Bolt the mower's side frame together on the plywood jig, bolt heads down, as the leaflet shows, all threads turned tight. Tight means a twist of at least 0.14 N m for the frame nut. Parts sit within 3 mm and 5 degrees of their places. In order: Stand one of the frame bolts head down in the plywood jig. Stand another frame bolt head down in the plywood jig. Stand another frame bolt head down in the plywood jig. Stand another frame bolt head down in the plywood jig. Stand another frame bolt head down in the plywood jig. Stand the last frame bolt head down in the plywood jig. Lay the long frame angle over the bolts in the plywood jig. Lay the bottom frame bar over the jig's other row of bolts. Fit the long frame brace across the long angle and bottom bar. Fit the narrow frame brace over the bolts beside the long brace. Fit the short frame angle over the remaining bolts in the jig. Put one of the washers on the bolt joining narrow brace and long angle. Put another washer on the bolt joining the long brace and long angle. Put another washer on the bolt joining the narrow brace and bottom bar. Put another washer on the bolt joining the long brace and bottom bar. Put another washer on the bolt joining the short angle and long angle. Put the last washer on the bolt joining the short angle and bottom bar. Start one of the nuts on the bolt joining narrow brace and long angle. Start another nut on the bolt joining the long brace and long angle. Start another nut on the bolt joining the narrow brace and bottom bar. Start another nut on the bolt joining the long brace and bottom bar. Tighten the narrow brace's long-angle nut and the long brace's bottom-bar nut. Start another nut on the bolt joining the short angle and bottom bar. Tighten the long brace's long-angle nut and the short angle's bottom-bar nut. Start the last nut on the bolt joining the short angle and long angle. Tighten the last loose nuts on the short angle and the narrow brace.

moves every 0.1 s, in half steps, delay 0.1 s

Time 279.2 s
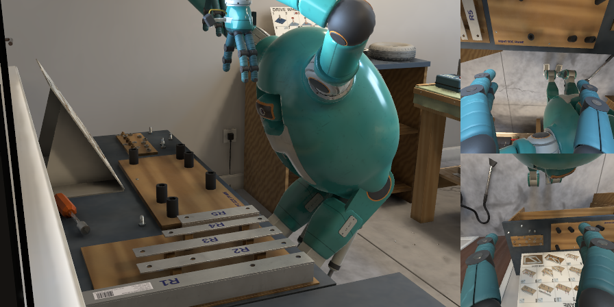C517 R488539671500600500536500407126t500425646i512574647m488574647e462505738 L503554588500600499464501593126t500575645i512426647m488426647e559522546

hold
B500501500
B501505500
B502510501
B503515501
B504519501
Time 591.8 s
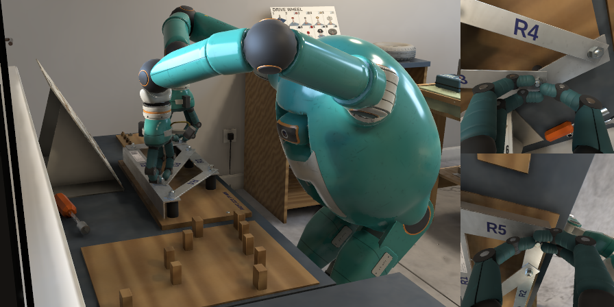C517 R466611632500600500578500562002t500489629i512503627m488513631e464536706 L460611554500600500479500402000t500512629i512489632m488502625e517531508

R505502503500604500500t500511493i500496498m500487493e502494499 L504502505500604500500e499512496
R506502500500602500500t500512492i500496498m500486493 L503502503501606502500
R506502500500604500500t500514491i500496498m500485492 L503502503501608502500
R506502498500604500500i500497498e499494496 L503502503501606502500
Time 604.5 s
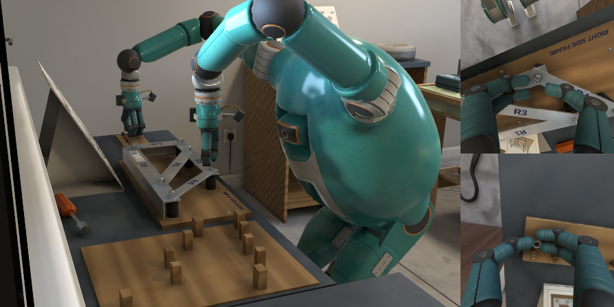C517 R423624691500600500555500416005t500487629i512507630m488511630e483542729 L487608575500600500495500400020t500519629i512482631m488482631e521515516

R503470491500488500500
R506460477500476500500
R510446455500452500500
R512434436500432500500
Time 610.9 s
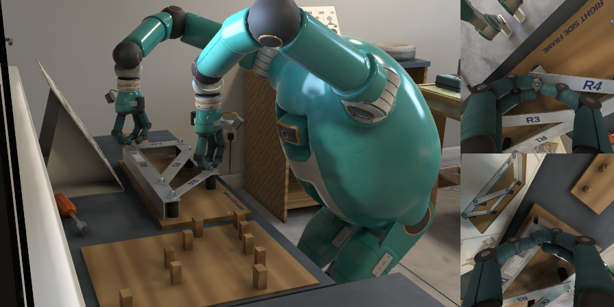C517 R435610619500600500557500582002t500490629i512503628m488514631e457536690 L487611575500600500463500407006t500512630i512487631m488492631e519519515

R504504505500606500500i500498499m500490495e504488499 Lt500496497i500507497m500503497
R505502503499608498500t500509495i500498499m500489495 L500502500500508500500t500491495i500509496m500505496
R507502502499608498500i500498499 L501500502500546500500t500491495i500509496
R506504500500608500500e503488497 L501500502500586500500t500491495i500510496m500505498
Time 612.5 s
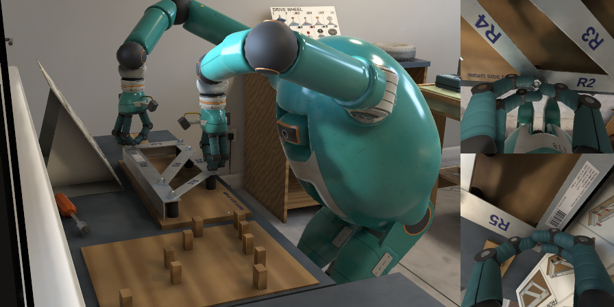C517 R437610619500600500435500424000t500490629i512501627m488514631e460525685 L490610576500600500470500596000t500511630i512487632m488501627e517531508

R493504492498610501500e502488487 L500504492500608500500
R492504494498608501500e500496492 L497504490498606501500
R492504494500608500500e497504497 L495502491498606501500
R491504497500608500500e501496496 L496504493500608500500
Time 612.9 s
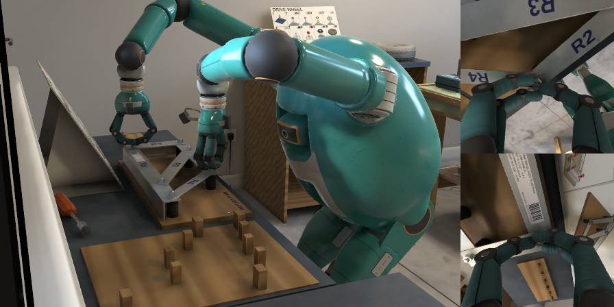C517 R437610618500600500400500495000t500490629i512501627m488514631e460523683 L490610575500600500549500587000t500511630i512488632m488501627e517534506

R491504498498608501500e499500498 L494504493500608500500
R492504500498608501500e499504502 L494502493500608500500
R492504502500608500500 L494504493500606500500
R492504502500608500500m500488494e498504501 L493504496500606500500e497512497
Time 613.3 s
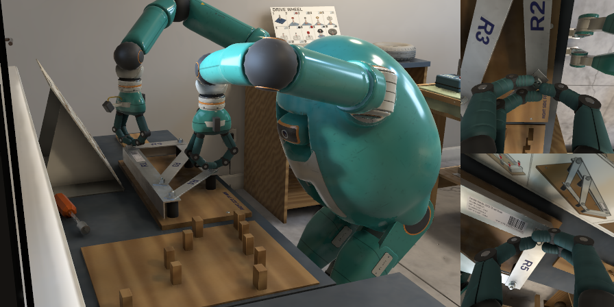C517 R436610618500600500428500569000t500490629i512501627m488514631e460523683 L489611574500600500597500524000t500511630i512488632m488501627e517538505

R495504504500610500500 L493502496498608501500
R495504504500602500500t500507496i500499500m500491496 L493504498498606501500
R497504503500564500500t500502499m500497499 L494504500500608500500e496510501
R499504502500522500500t500499500i500501500m500501500 L496502499500600500500t500493496i500510495
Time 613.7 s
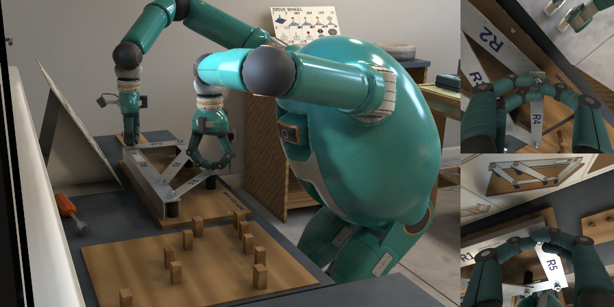C517 R435610619500600500495500600000t500490629i512501627m488514631e460523683 L488611574500600500584500446000t500511630i512488632m488501627e516541504

Rt500498500i500503500m500502500 L498502499498562501500t500497499i500504499
R498502501t500496500i500504500m500504500 L498504499499522498500t500501500i500499500m500499500
Rt500495500i500505500m500505500 L499504498499504498500t500503500i500498500m500498500
Rt500494501i500511502 L499502498t500504500i500496500m500496500
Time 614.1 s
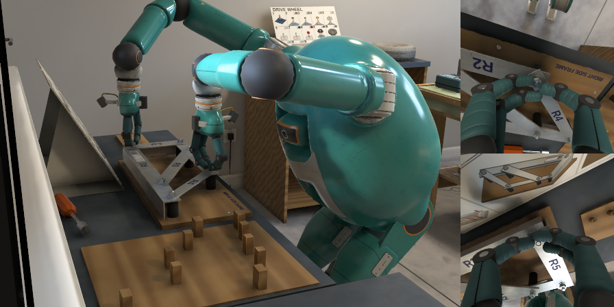C517 R435610619500600500500500600006t500487629i512503627m488516631e460523683 L487611574500600500558500418001t500511630i512487632m488500627e516542504

Ri500511503m500500499 Lt500505500i500496500m500495500
Rt500498500i500509503m500498500 Lt500504500i500494499m500487502
Ri500505502 Li500497499m500488503
Ri500503501 Li500501499m500490503
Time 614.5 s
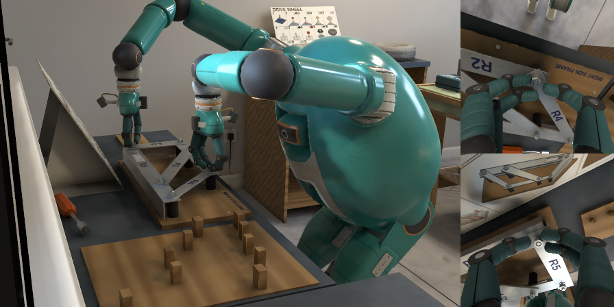C517 R435611619500600500500500600016t500483629i512514630m488517631e460523683 L487611574500600500558500418013t500517630i512482632m488492628e516542505

Lm500494502
hold
R500500500500492500500 L500500500500492500500
R499500498500454500500 L502500501500454500500
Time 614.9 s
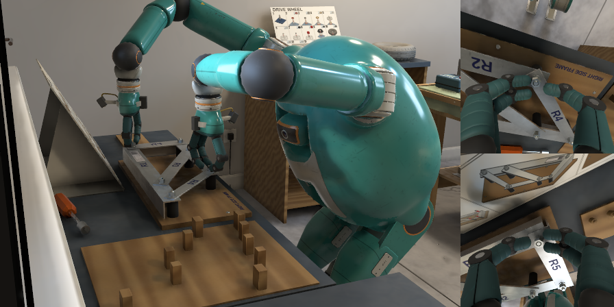C517 R435610619500600500500500600017t500482629i512516630m488516631e460523683 L487611574500600500558500418016t500517630i512483631m488485630e516542505

R501500498500414500500e495510506 L503500503500416500500
R502500499500394500500 L505500503500398500500
R503500497500390500500e495512506 L504500501500394500500e504484501
R503502497500392500500 L504500499500392500500
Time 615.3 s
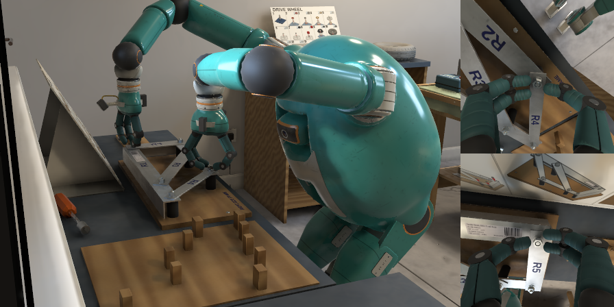C517 R435610618500600500439500580017t500482629i512516630m488516631e460525684 L488611574500600500595500468017t500517630i512483631m488484630e516541505

R503500497500392500500 L504500501500392500500
R504500501500390500500e497510505 L505500503500392500500e503486503
R504500501500390500500 L505500503500394500500
R506500500500390500500 L505500503500394500500
